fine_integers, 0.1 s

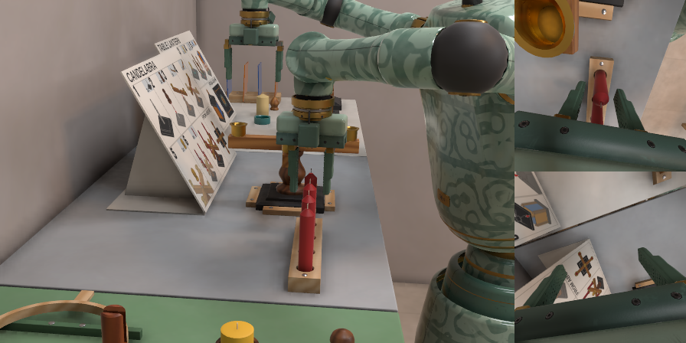R 517 -339 202, 0 0 -100, -94 34 0, 110. L 492 187 95, -1 0 -100, -93 37 1, 44. Base. Camera 732 1191 432, -14 -95 -29, -99 14 1
51712,-33944,20161,-18011,25689,-15,10974,49180,18702,9501,17617,-25952,-111,4434,0,0,0

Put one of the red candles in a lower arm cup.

51711,-33947,20163,-18010,25690,-14,10974,49177,18776,8443,17614,-25948,-118,434,-8,-1,0
